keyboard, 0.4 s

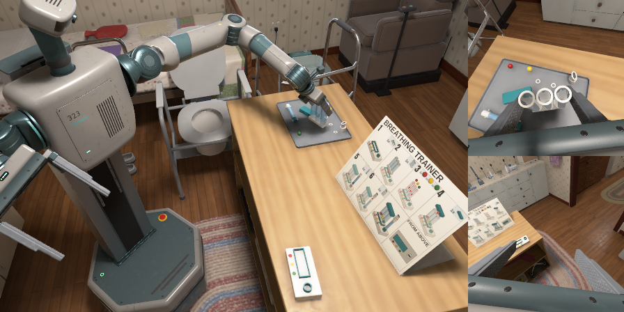R -328 529 379, 75 62 -24, -49 28 -82, 128. L 311 905 1192, 47 82 33, 57 0 -82, 86. Base. Camera 1780, -5 70 71, 100 7 0

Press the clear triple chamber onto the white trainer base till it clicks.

L> a12 r6 s49 e2 x12
